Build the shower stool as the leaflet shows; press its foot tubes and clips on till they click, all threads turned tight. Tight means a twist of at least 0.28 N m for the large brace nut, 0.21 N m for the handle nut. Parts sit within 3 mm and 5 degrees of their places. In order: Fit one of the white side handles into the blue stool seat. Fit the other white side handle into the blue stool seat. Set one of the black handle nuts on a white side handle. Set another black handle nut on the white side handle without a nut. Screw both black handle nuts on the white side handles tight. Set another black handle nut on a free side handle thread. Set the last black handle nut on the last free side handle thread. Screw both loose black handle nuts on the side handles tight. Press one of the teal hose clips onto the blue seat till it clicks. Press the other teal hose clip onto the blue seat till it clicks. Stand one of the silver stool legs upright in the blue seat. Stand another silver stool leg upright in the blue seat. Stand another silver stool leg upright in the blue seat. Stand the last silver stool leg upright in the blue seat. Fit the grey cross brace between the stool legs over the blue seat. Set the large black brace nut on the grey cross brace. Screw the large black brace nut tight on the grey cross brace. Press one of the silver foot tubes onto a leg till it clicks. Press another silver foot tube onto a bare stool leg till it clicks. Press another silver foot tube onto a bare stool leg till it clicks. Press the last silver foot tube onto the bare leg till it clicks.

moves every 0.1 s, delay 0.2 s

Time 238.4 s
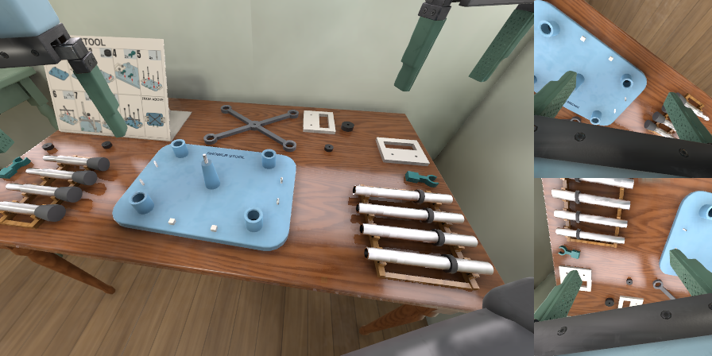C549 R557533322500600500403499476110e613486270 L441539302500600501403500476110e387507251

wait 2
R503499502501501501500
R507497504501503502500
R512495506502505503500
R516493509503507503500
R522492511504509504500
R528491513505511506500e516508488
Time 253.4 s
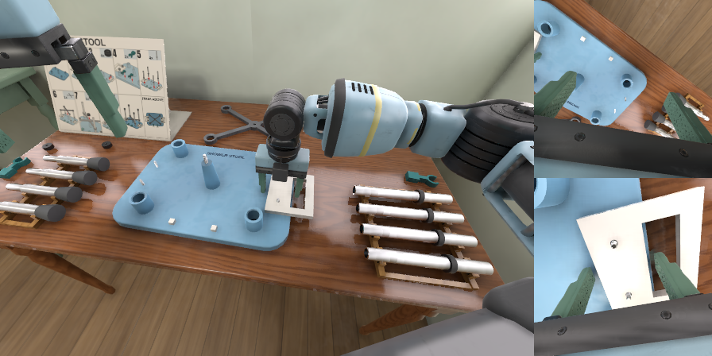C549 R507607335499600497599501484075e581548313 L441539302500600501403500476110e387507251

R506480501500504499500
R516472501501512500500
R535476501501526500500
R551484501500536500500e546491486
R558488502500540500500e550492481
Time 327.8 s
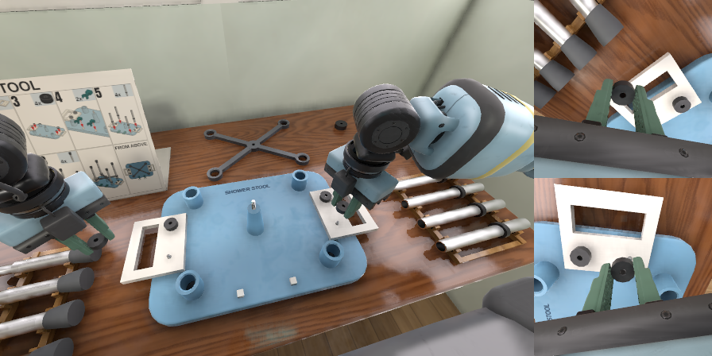C549 R539597312501600500558500418026e614550298 L430592294500600500554500584026e372541244

L545514498500474499500
L528518498500484499500
L512512499500492500500
hold
hold
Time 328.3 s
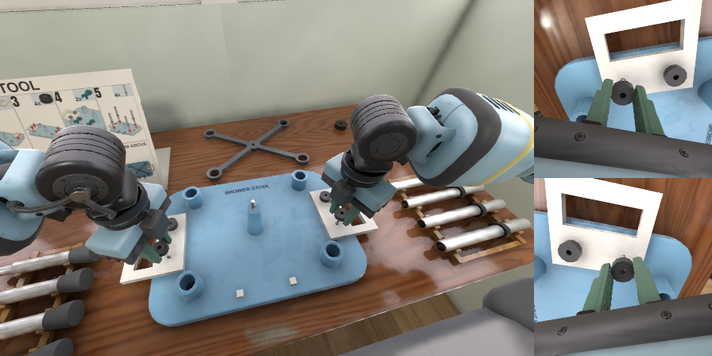C549 R538598312501600500559500419026e614551298 L451598294500600500516500599026e383545258

hold
hold
L499501501
hold
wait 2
R500501500
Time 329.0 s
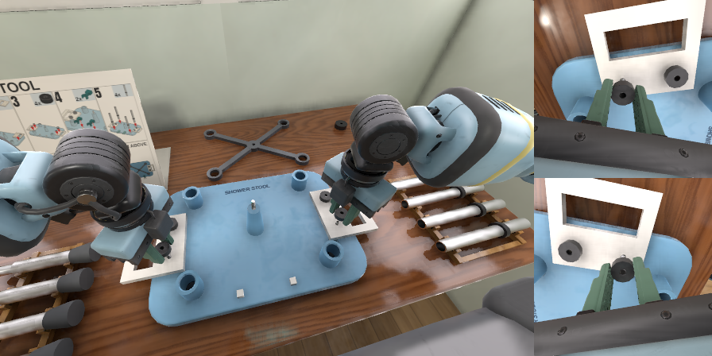C549 R538598312501600500559500419026e614551298 L450598294500600500516500599026e382545258

R500503500 L499502500
R501505500500500501500 L499504500
R501506499 L500505500
R500506499 L500504500
R500506500 L500505500
R500506500 L500505500e498499499
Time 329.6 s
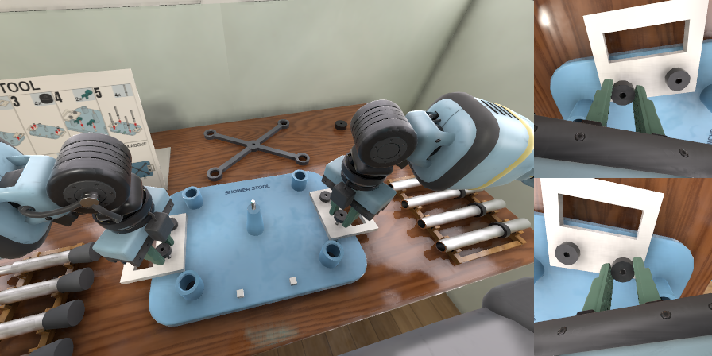C549 R538600311500600500559500419026e614552298 L450600294500600500516500599026e382546258

R500506500 L500505500
R500505500 L500505500
R500505500 L500506500
R500505500 L500505500
R500504500
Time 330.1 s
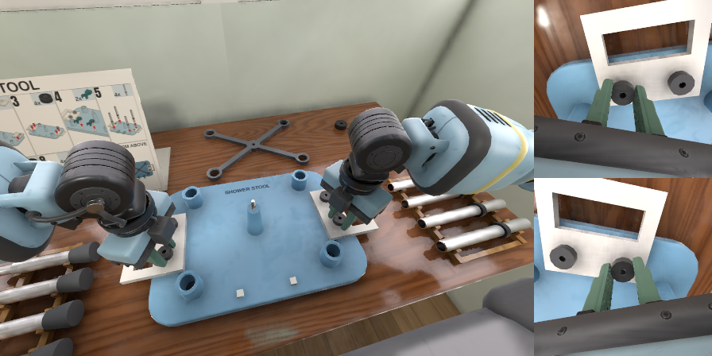C549 R538603311500600500559500419026e614553298 L450603294500600500516500599026e382546258

hold
hold
R500501500499515500500 L499501501500523500500
R500501500499531500500 L499501501500547499500
R500501500500537500500e500499500 L500501501500556499500e499497499
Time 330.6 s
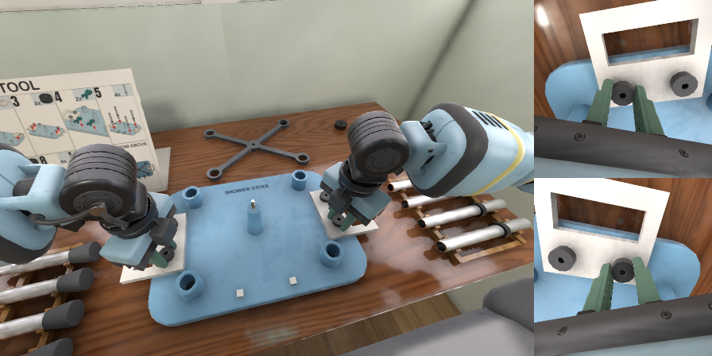C548 R538604312499600500552500415026e614554298 L450604294500600500528500596026e382547258

R500501500500537500500 L500501501501557499500
R500501500500538500500 L500501501501558500500
R500501501500538500500 L500501501501558499500e500498500
R500501501500538500500 L500501501501557499500
R500501501500538500500 L500501501501557499500
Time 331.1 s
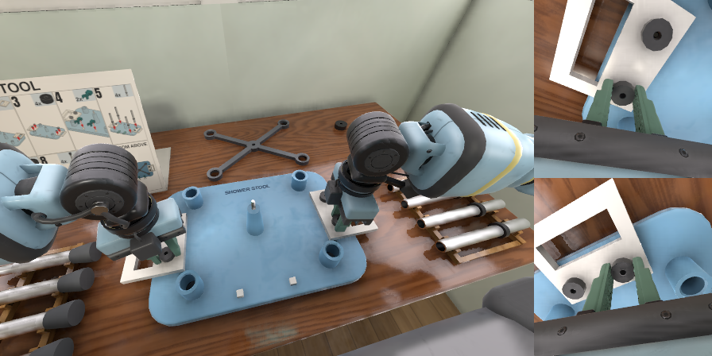C548 R538604312500600500487500401026e614554298 L450604294501600500597499524026e382546258

R500501501500537500500e500500500 L500501500500557499500
R500501501501537500500 L500501500500557499500
R500501501501538500500 L500501500500557499500e498497499
R501501501501538500500 L500501500500557499500
R501501501501537500500 L499501500500557499500
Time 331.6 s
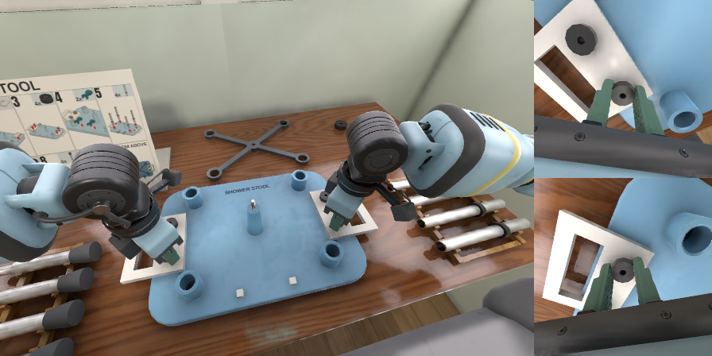C548 R538604312500600500426500432026e614555298 L451604294500600500569500427026e383545259

R501501501500537500500e500500500 L499501500500557499500e499498498
R501501501500538500500 L499501500500557499500
R501501501501538500500 L499501500499557499500
R501501501501537500500 L499501500499557500500e499498500
R501501501500537500500 L499501500500556500500
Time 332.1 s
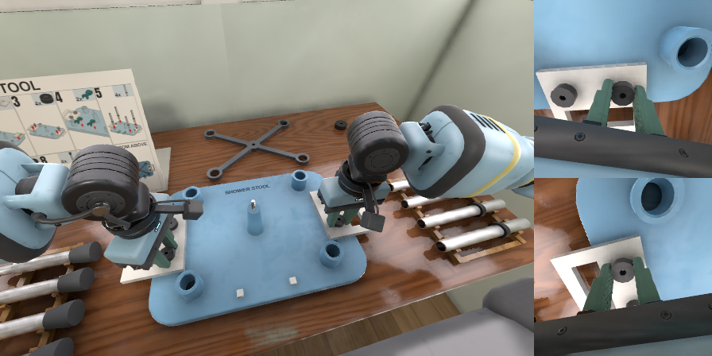C548 R538604312500600500400500495026e614556297 L451604294501600500470500404026e383544258

R501501501500538500500e500500500 L499501500500557500500
R501501501500538499500 L499501500500557500500
R501501501500537499500 L499501500500557500500e500497500
R501501501501537500500 L499501501500557499500
R501501500501538500500 L499501501500558499500
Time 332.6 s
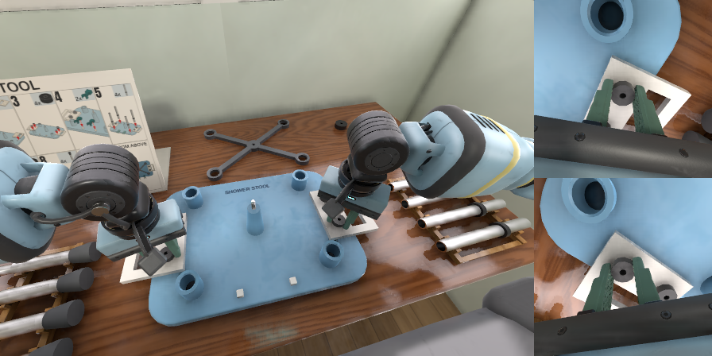C548 R538604312500600500420500560025e614557297 L451604293500600500403500477026e383543259

R501501500500538499500 L499501501500557500500e498498499
R501501500500537499500 L499501500500557500500
R501501500501535500500e501499499 L498501500500553500500
R501501500501522500500 L499501500500534500500
hold
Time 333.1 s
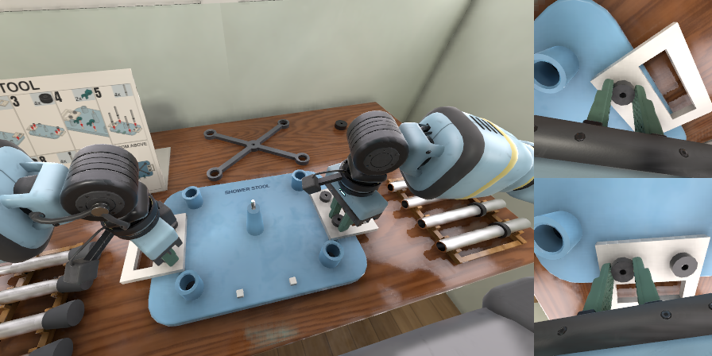C549 R538604312500600500475500597025e614558297 L450604294500600500431500572025e383543258

R501501500500501499500 L499501500500502500500
hold
hold
R501501500500499500511 L499501500500499499511
R500501500500495500500 L500501501500495499500
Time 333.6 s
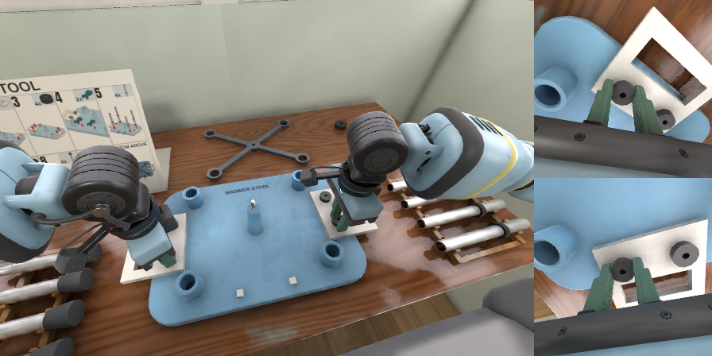C549 R538604312500600499482500598025e614558297 L450604294499600500440499580025e383543258

R499500500500475500500 L500501501500474500500
R500500500500453500500 L501500500500453500500e501500501
R500500500500442500500 L500500500500442500500
R500500500500440500500e499496501 L500500500500440500500
R500499500500440499500 L500500500500440500500
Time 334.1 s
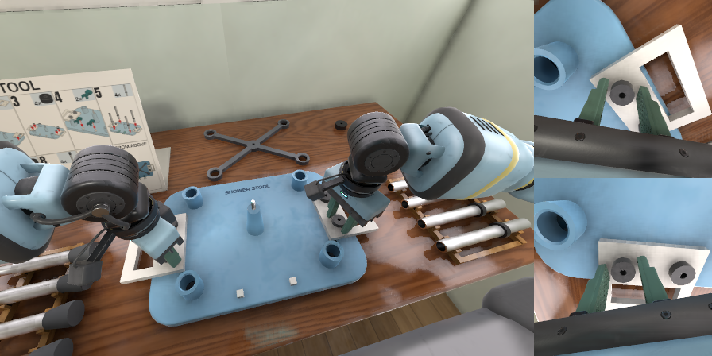C549 R538604311500600500432500573036e614557297 L450604294500600500406500534036e382543258

R500500500500440499500 L500500500499440500500e500500500
R500500500499440500500 L500500500499440500500
R500500500499440500500e501496500 L500499500500440501500
R500500501499441500500 L500500500500441501500
R500500500499440500500 L500500500500441501500
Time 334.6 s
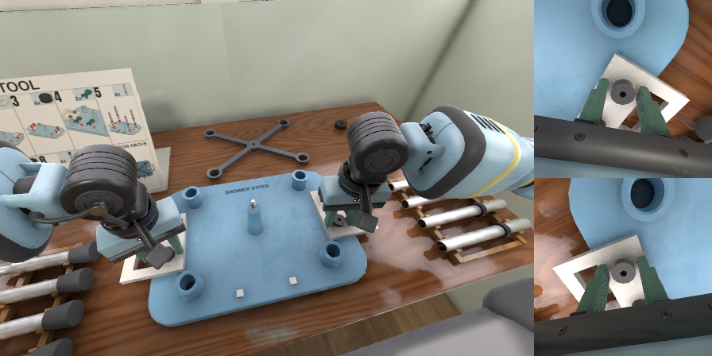C549 R538604311500600500404500472036e614556297 L450604294500600500428500431036e382544258

R500500500499440500500 L500500500500440500500e499501499
R500500500500441500500 L500500500500440500500
R500500500500440500500e499495501 L500500500500440500500
R500500500500440500500 L500501500499440501500
R500500500500440500500 L500500500499440501500e501500501
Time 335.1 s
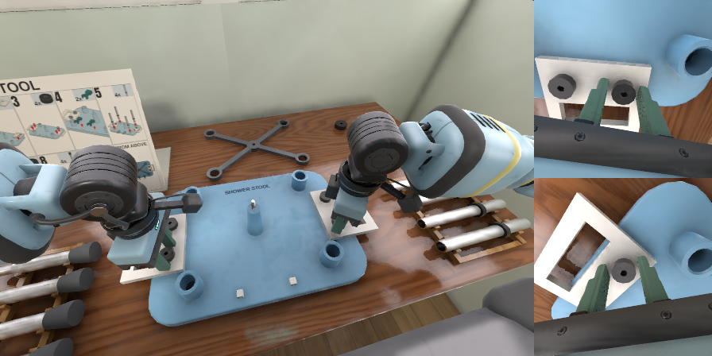C549 R538604312500600500482500402036e614554298 L450604294500600500529500404036e382545258

R500500500500440499500 L501500500500440500500
R500500500499440499500 L500500500500440501500
R500500500499441500500e500496500 L500500500500441501500e500501501
R500500500499440500500 L500500500500440501500
R501500500500440500500 L500500500500440500500
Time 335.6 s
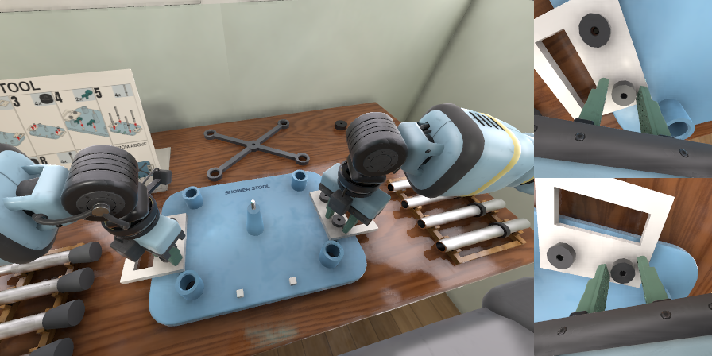C549 R538604311500600499579500439036e614553298 L450604294500600500598500482036e383546258

R500500500500440500500 L500500500500440500500e499501499
R500500500500440500500 L500500500500440501500
R500500500499440500500e499495501 L500500500499440501500
R500500500499441500500 L500500500499440500500
R500499501500441500500 L500500500500440500500
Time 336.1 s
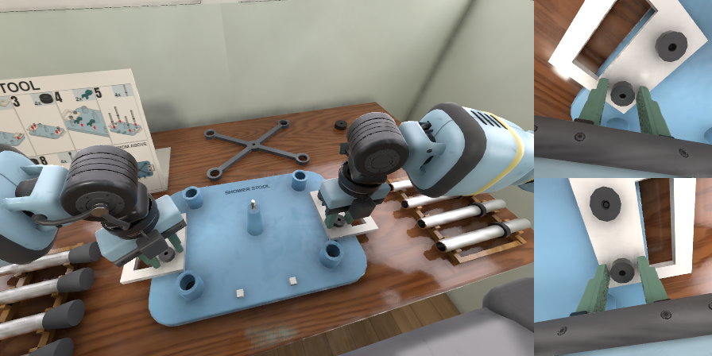C549 R538604311500600500590500544036e614552298 L450604294500600500560500580036e382547258

R500500500500444500500 L500500500500444501500e500500500
R500500500500464500500 L500500500500465501500
R500500500500490500464 L500500500500490500464
R500500500500522500500 L500501500500522500500
R500500500500546500500 L500500501500547499500
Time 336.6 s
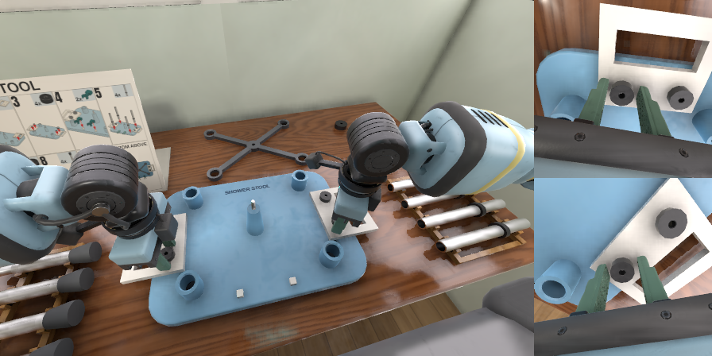C549 R538604312500600500537500593036e614551298 L450604294500600500490500599027e382548258

R500501501500558500500e500500500 L500500501500558499500e499497500
R500501501501560500500 L500500500501560499500
R501501501501561500500 L500500500501560500500
R501501501501561500500 L500500500501560499500e500497500
R501501501501561500500e499500500 L500500500500560499500
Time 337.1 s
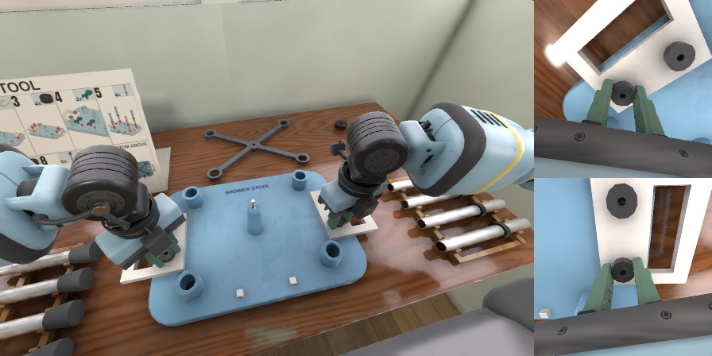C549 R538604311500600499598501521025e614552298 L450604294500600500577500563027e383547258

R501501501501560500500 L500500500500560499500
R501501501501560499500 L500500500501560499500
R501501501501560499500 L499500500500560499500e499498499
R501501501501560500500 L499500500500560499500
R501501501501561500500e500500500 L499500500500560499500
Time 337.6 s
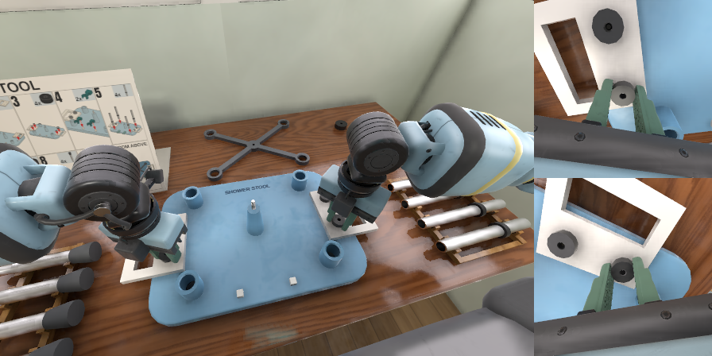C549 R538604311500600500562500422025e614554298 L451604294500600500591500459026e383546258

R501501501501561499500 L499500500500560499500e499497499
R502501500501560500500 L499500500500560499500
R502501500501560500500 L499500500499560499500
R501501500501560499500 L499500500499560499500e499498499
R501501500501561499500 L499500500499560499500
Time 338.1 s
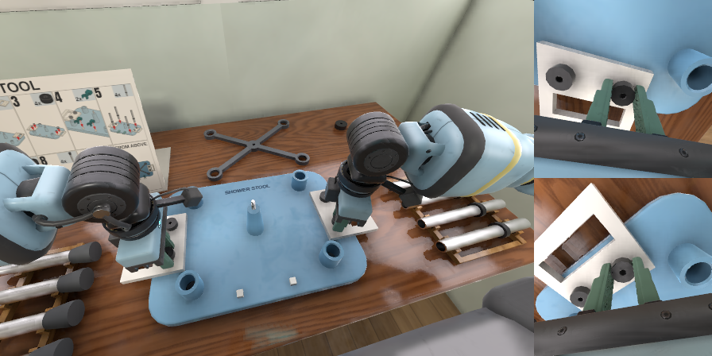C549 R538604312499600500458499409025e614555297 L451604294500600501504501400026e383545258

R501501500501560500500e499501500 L499500501500560500500
R501501500501560500500 L499500501500560500500
R501501500501560499500 L499500501500560500500e501496501
R501501500501560499500 L499500501500560500500
R501501500501560499500 L499500501500560499500
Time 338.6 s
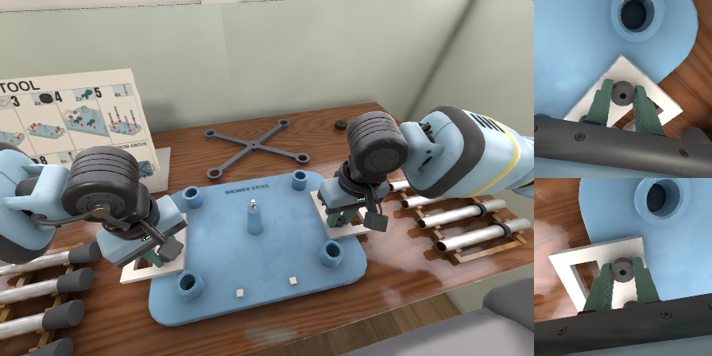C549 R538604312499600500400499498025e614556297 L451604294500600500412500452026e383544258

R501501500501560499500e500501500 L499500501500560499500e500498500
R501501500501560499500 L499500501500560499500
R501501500501560499500 L499500501501560499500
R501501500501556500500 L500500501500556499500e500498500
R500501500500536500500 L500500501500535499500
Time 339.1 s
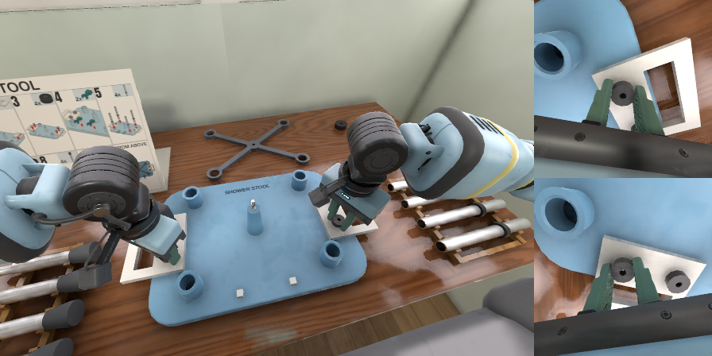C549 R538604312499600500453500588025e614558297 L450604294500600500418500557026e383543258

R500501500500514499500 L500500501500514499500
hold
hold
R500501500500499500511 L500500501500499499510
R500500500500495500500 L500500501500494499500
